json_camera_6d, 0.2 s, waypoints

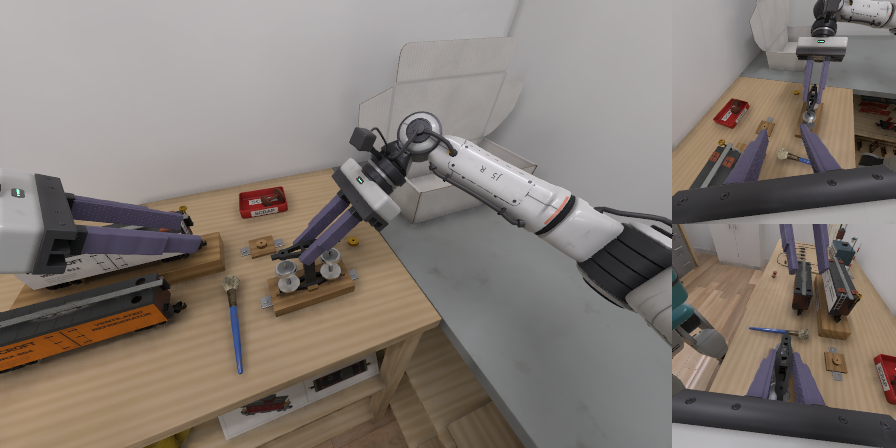R -54 45 453, -70 68 23, -37 -61 70, 27. L -223 11 370, 55 12 82, 70 47 -54, 56. Base. Camera 452, 0 -75 -67
{"right": {"position": [-0.054, 0.045, 0.453], "rotation": [-0.613, -0.407, -0.677, -0.366, -0.613, 0.700], "gripper": 0.027}, "left": {"position": [-0.223, 0.011, 0.370], "rotation": [0.455, -0.873, -0.176, 0.697, 0.472, -0.540], "gripper": 0.056}, "base": [0.000, 0.000, 0.000]}

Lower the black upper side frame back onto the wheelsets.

{"right": {"position": [-0.054, 0.049, 0.457], "rotation": [-0.615, -0.405, -0.677, -0.367, -0.613, 0.700], "gripper": 0.000}, "left": {"position": [-0.223, 0.011, 0.370], "rotation": [0.458, -0.871, -0.177, 0.693, 0.474, -0.542], "gripper": 0.056}, "base": [0.000, 0.000, 0.000]}
